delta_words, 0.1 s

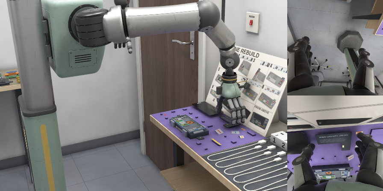R 327 593 1365, 1 100 -2, 39 -2 -92, 113, tips 0 -66 145, 23 64 146, 0 65 146, -23 65 147. L -112 377 1776, 0 100 0, 40 0 -92, 126, tips 0 76 145, 23 -74 147, 0 -74 147, -23 -74 147. Base. Camera 632, -2 34 94, 100 4 0

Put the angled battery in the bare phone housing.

R right 1 down 6 tipaway 0 open 1t500499500i500500500m500500500r500500500 L right 0 B500500500
